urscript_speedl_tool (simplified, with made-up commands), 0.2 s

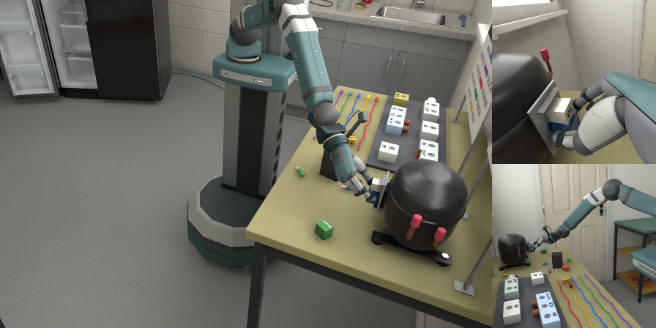R 338 563 717, 73 60 -34, -44 2 -90, 16, tips 20 25 125, 20 66 126, 6 45 63. Base. Camera 643, 3 57 82, 100 -5 0

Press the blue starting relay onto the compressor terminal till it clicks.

speedl(in_tool([0.005, -0.001, 0.004, 0.02, -0.02, -0.02]), a=5)
rq_move(254)
set_thumb([0.000, 0.000, 0.000])
set_index([0.000, 0.000, 0.000])
set_middle([0.000, 0.000, 0.000])
set_base([0.000, 0.000, 0.00])
